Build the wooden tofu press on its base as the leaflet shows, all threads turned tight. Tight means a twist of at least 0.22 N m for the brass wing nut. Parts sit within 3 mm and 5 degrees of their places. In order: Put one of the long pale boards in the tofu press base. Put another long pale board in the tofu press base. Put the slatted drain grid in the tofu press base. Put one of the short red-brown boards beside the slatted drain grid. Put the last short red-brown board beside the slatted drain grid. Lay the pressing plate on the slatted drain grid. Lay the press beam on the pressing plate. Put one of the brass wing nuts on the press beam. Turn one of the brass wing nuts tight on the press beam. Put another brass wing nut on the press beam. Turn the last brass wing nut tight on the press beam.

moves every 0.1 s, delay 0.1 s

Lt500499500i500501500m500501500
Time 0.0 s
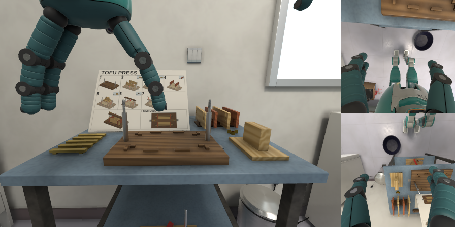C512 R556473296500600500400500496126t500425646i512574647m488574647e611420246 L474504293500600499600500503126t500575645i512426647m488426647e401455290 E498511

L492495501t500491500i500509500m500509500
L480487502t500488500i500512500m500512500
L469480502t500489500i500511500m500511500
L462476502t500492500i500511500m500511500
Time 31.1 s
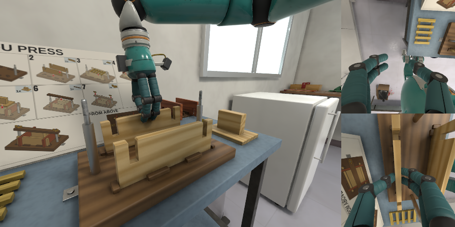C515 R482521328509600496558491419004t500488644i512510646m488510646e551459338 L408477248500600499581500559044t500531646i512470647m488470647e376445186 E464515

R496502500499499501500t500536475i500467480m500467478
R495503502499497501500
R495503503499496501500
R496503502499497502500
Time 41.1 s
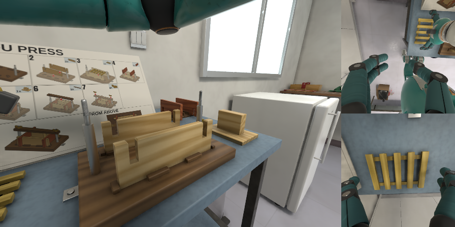C515 R429537284501600499559498419126t500410636i512590636m488590636e494469318 L408477247500600499581500559044t500531646i512470647m488470647e376445185 E464515

R500506500t500504503m500496503
R500506500i500498501
R500506500i500498501
R500506500
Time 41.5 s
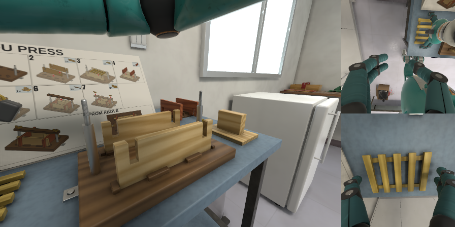C515 R429540284501600499559498419126t500414639i512586640m488585640e494470318 L408477247500600499581500559044t500531646i512470647m488470647e376445185 E464515

R500506500
hold
hold
Rt500503502i500497502m500495503
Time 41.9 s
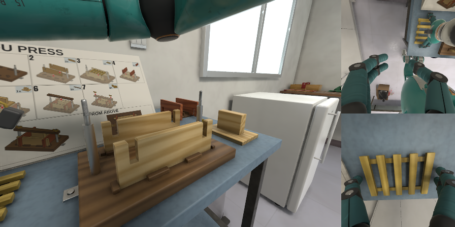C515 R429542284501600499559498419126t500414639i512584640m488585640e494472317 L408477247500600499581500559044t500531646i512470647m488470647e376445185 E464515

Rt500511506i500489506m500487506
Rt500511506i500489506
Rt500510504i500490504m500490504
Ri500491502m500495502
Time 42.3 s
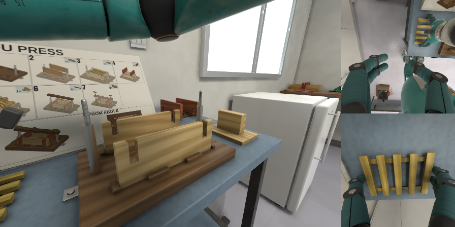C515 R429542284501600499559498419126t500422643i512576645m488576645e494472317 L408477247500600499581500559044t500531646i512470647m488470647e376445185 E464515

Rt500497499i500495502m500494502
Rt500501501i500494503m500492503
Rt500506502i500492503m500490503
Rt500509503i500494502m500493502
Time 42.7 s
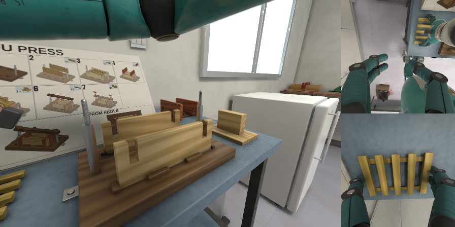C515 R429542284501600499559498419126t500420643i512572646m488572646e494472318 L408477247500600499581500559044t500531646i512470647m488470647e376445185 E464515

Rt500513506i500490502m500490502
Rt500513506m500489502
Rt500512505
Ri500491502m500490502
R500499500
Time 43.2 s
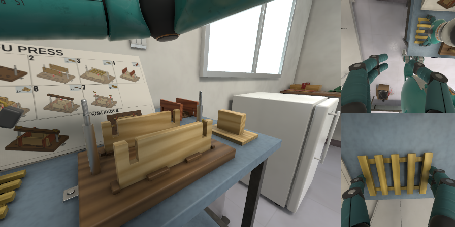C515 R429542284501600499559499419126t500421643i512571646m488571646e494471318 L408477247500600499581500559044t500531646i512470647m488470647e376445185 E464515

R500487500 L500500500
R501472500500499500500
R502464501500498500500
R505462502500497500500
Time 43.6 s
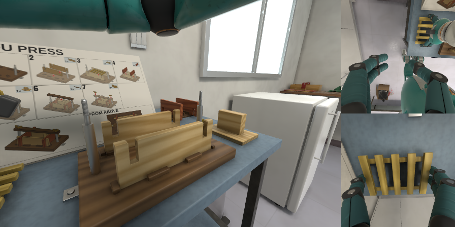C515 R429536284501600499560499420126t500421643i512571646m488571645e495468318 L408477247500600499581500559044t500531646i512470647m488470647e376445185 E464515

R508462504500495500500
R510463506500492500500e511475506
R516460509500488499500e515475508
R522457512500485499500
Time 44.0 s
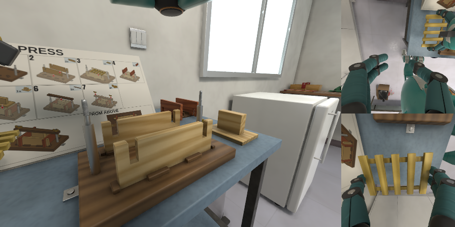C515 R432520285500600499566499425126t500421643i512571646m488571645e498459320 L408477247500600499581500559044t500531646i512470647m488470647e376445185 E464515

R529458515500480500500
R534461519500476500500
R539467521500472499500
R543473523500470499500
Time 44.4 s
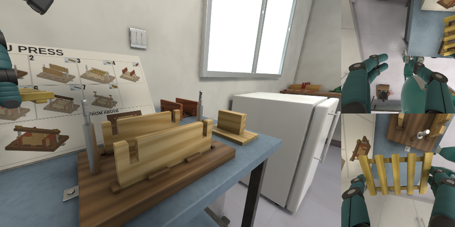C515 R444502292500600500585499447126t500421643i512571646m488571645e510450326 L408477247500600499581500559044t500531646i512470647m488470647e376445185 E464515

R546483525500468499500
R548492526500466499500
R548503526500465499500
R547512526500466499500
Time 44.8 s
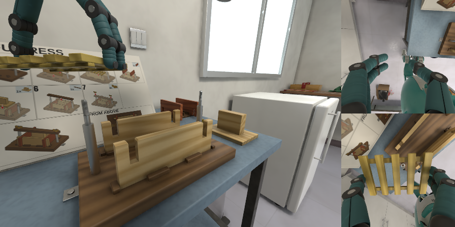C515 R464494303501600500600499492126t500421643i512571646m488571645e529448334 L408477247500600499581500559044t500531646i512470647m488470647e376445185 E464515

R545520525500467499500
R543524524501469499500e552512503
R536528520501474500500
R527529515500480500500
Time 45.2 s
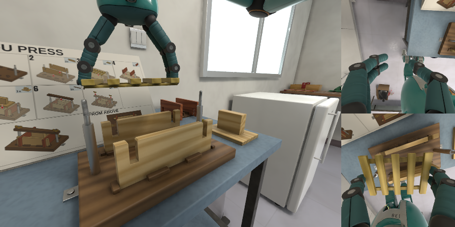C515 R483501314501600501592499540126t500421643i512571646m488571645e552454337 L408477247500600499581500559044t500531646i512470647m488470647e376445185 E464515

R515530509500488499500
R506527504500495499500
R502517501
Rt500513505i500492502
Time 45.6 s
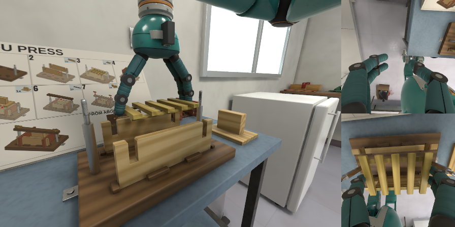C515 R491513318501600501582499557126t500421643i512571646m488571645e562460337 L408477247500600499581500559044t500531646i512470647m488470647e376445185 E464515

R500500500
hold
hold
R499503500500500501500
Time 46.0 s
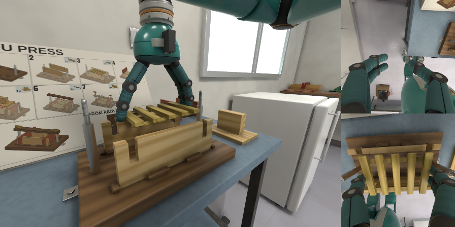C515 R491515318501600501582498557126t500421644i512571645m488571645e563461337 L408477247500600499581500559044t500531646i512470647m488470647e376445185 E464515

R499506499499500501500
R500508499499500501500
R499508500
R499508500
